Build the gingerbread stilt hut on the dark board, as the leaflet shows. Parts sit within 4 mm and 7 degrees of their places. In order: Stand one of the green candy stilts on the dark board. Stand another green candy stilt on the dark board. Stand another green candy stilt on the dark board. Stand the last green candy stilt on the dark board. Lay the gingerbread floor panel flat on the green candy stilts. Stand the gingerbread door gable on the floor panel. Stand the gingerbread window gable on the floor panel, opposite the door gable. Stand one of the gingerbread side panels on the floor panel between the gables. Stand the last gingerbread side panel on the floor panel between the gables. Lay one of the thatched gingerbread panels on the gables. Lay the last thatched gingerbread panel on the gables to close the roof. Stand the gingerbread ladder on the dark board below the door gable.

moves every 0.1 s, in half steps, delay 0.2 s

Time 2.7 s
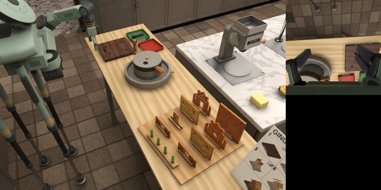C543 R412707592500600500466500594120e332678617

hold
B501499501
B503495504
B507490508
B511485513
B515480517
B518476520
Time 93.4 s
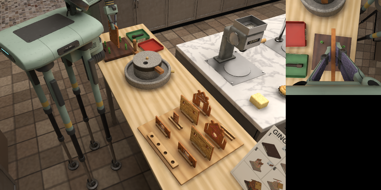C543 R440706652513591460414490449010e356681637

R504494500476474516500e513482501
R503496503476474516500
R501498504476474516500
R498500507474472515500
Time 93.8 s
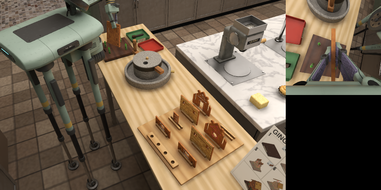C543 R441704652513584447428471437010e360678638

R498500507474474515500
R497500508473474513500
R497502508473474513500e500500500
R494504511473474513500
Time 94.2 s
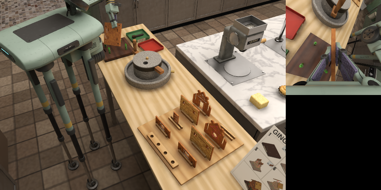C543 R441704653516574435445452432010e361677639

R494504511473474513500
R492506514471474514500
R492508514472476511500
R492510514471476509500
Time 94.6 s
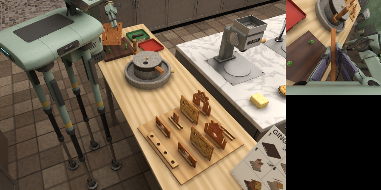C543 R440705655524561424463434435010e361678640

R491510516471474509500e489514498
R490512519469474510500e489514498
R491514521469474508500e487520499
R491518521470476505500e484526498
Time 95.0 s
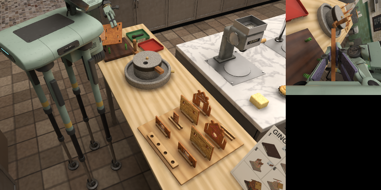C543 R439707658534547418479419445010e359682640

R492522523470476505500e485530500
R491524525469476503500e487528501
R491530527467476504500e485534500
R491536532467476504500e486542501
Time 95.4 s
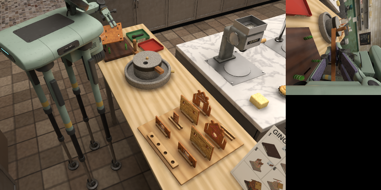C543 R437710663547530417492408462010e356687640

R492544533468476502500e486548503
R494556534470478501500e491550506
R495566532473480502500e495556509
R498570527479486502500e499554509
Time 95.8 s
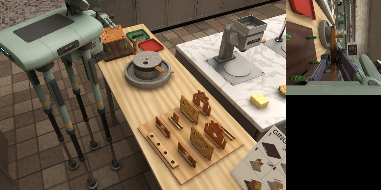C543 R435718669561512422498401484010e353695640

R498562518489492500500e504542509
R500550506496496500500
R501538502
R500518500
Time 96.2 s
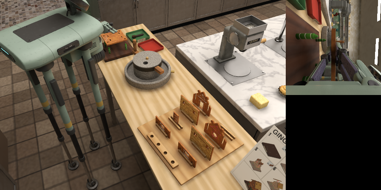C543 R434733675569501428500400499010e353707642

hold
hold
hold
R500500500
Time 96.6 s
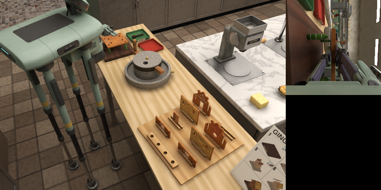C543 R434737675570500428500400499010e353709642

R500502500498500501500
R499504498496500500500
R501506497
R501508497
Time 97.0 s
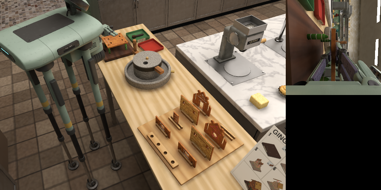C543 R434737675570500428500400499010e353709642

R500508500
R500508500
R500508500
R500508500
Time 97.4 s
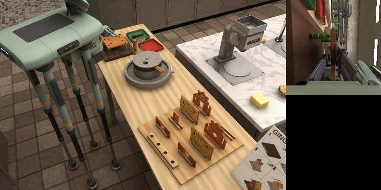C543 R434739675570499428500400500010e353710642

R500506500
R500506500
R500506500
R500508500
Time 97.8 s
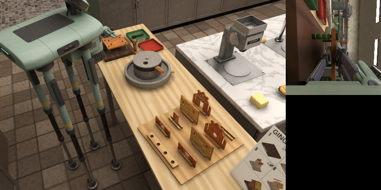C543 R434740675570499428500400501010e353711642

R500506500
R500504500
hold
hold
R500504500500500500527
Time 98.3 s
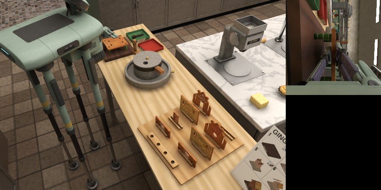C543 R434741675570499428499400501010e353712642

hold
hold
hold
hold
hold
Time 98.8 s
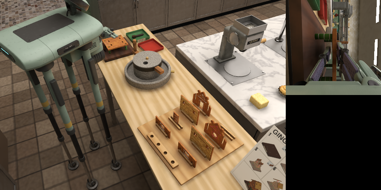C543 R434742675570499428499400501022e353712642

hold
hold
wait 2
R489500511
R475500525
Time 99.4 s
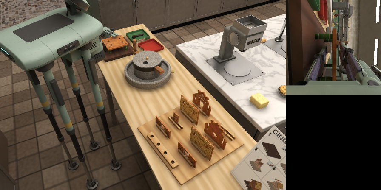C543 R434742675570499428499400501037e353712642

R462498541501500502500e517502515
R458488546503502503500e521496515
R474454534509502507500e514462508
R498420511518504512500e506424498
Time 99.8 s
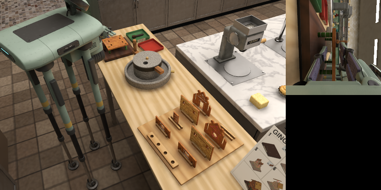C543 R428741681570500428500400500037e355713644

R522402485525506514500e499400487
R538404466527508515500
R550414452525510514500
R557420443524512512500e501426476
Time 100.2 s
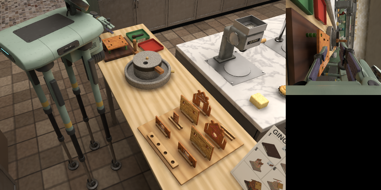C543 R429725681567516427508401486037e357700644

R563426435525514509500e495460481
R564430432524514508500e497474486
R563438430524516508500e502484495
R566446427524516506500e510488503
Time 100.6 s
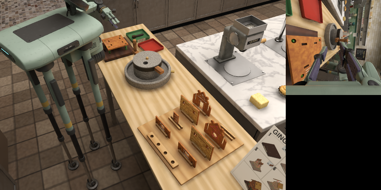C543 R442709669558535426515407467037e356685639

R570450421523518504500e517492511
R567454420521518505500e524496517
R567458418520518503500e534502526
R570462415522520500500e541496527
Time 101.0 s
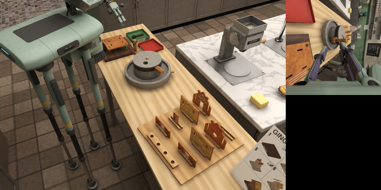C543 R457697651545552428514416448037e360681640

R570468417522520500500e550492530
R571470412522520500500e563492534
R571474412521520498500e571500539
R568476411520520496500e580490533
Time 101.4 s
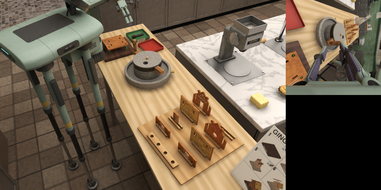C543 R472690634534564432506426433037e371679647

R569480413518520497500e587490530
R568484411518520497500e600494530
R569486408517522495500e607496527
R569488407517522495500e618496521
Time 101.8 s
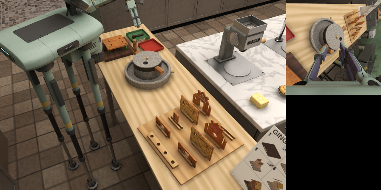C543 R485686617526573436496435424037e384678652

R568492409517520495500e623500512
R569494408517520493500e627498502
R569498407516522492500e632500491
R567500407516522492500e630502481
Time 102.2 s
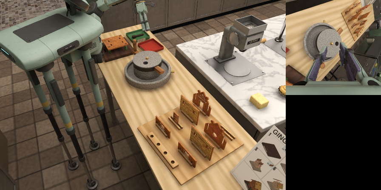C543 R499683598519580443482446418037e408677656

R566502405514522492500e628498469
R566504405514522492500e624500460
R564506406513520490500e618498450
R566510405513520490500e606492441
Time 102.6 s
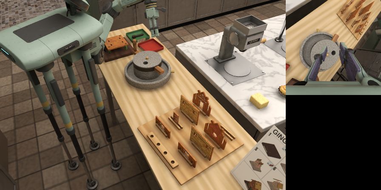C543 R514683578514586450465457417037e436676653

R566512405513520490500e607500432
R565514404513522489500e599498425
R566516405511522489500e583494422
R563518409511520489500e570490421
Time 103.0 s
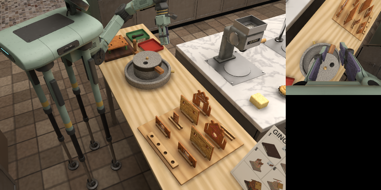C543 R527685558512589457450468420037e460675640

R562520407511520489500e573502413
R564524406510520487500e574516409
R564528406510520487500e564514406
R562530405510520487500
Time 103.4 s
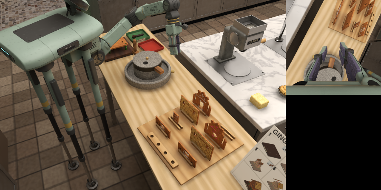C543 R540689538512592463436478426037e477675623

R560532406508520488500
R560534406508518488500
R559540410508518488500
R557544411506518489500
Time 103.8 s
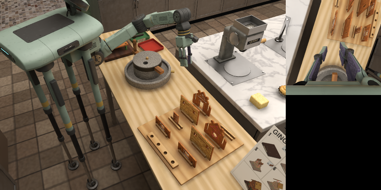C543 R553695518513593467425488435037e490676602

R553548417505516490500
R549550427505512490500
R539550442503508492500
R530548456502506493500
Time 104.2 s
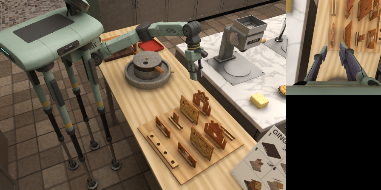C543 R565705498516594470416497446037e496680576

R521542477
R511532489
R506518498
R502508499500500500500
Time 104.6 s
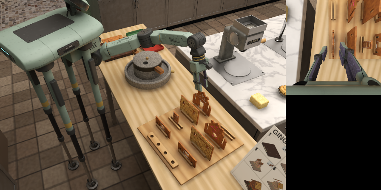C543 R569713491518594471415500448037e497684569

hold
hold
R502514495
R505530490
R508544486
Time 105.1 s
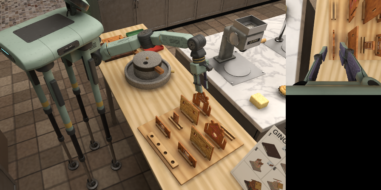C543 R570715491518594471415500448037e498685569

R507548484
R506542487
R505530490
R505516496
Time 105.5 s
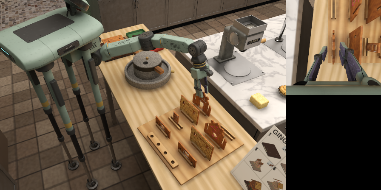C543 R571723488518594470415500448037e499689568

hold
hold
R500498500500500500463
hold
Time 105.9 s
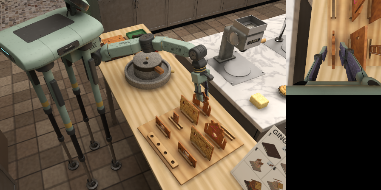C543 R572727487518594471415500448037e499691568

hold
hold
hold
hold
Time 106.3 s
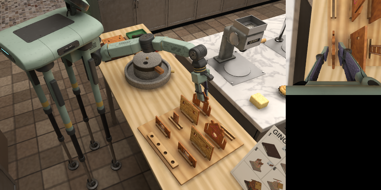C543 R572727487518594471415500448021e499691567

hold
hold
hold
hold
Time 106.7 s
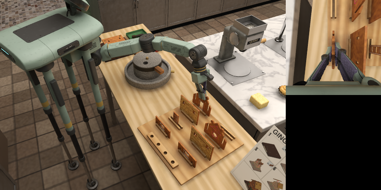C543 R572727487518594471415500448007e499691567

hold
hold
R500484500
R499466503
R494448513502500499500
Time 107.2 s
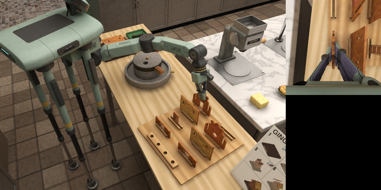C543 R572727487518594471415500448007e499691567

R488442529506500498500
R480438553507500495500
R472440576509498494500
R464444589510498494500
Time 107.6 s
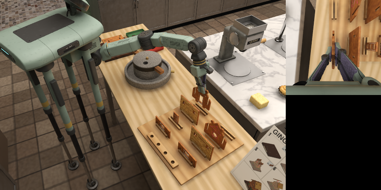C543 R569714493520594473415503448007e497684571

R459446593510498494500
R457450594510498494500
R454452597511498496500e475482585
R452456598509500496500e478498582
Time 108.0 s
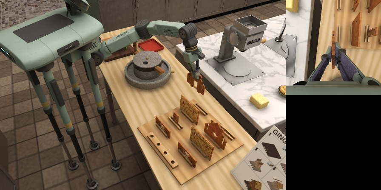C543 R563704509525595479416510447007e494678585

R451458599509500496500e470494583
R449460600509498494500e459484583
R447460596507498495500
R447462594507500497500
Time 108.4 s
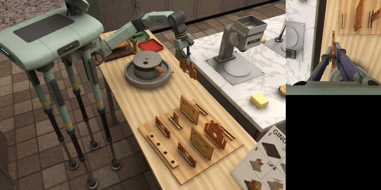C543 R552695530529595486417518447007e488675603

R444464597507500497500
R441466596507500495500
R440468594505500496500
R438470595505500496500e441504568
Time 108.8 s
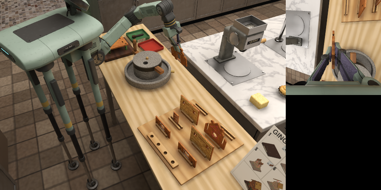C543 R541687549533594491418524448007e477671620

R436472594505500496500e429500566
R435474592505500496500e424500564
R432476591
R431478592503500497500
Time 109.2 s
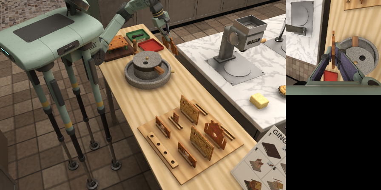C543 R527681569537593494419529449007e463671635

R430482590503502497500
R425482589e408514549
R425484587502502499500e388504544
R420486587501502497500e371500538
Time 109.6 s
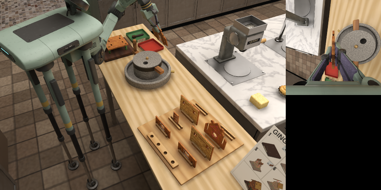C543 R513677587540591495420533450007e447674648

R421488583e374508530
R416492582499502498500e369512521
R415496580499504498500e369516511
R413498579499504498500e360514499
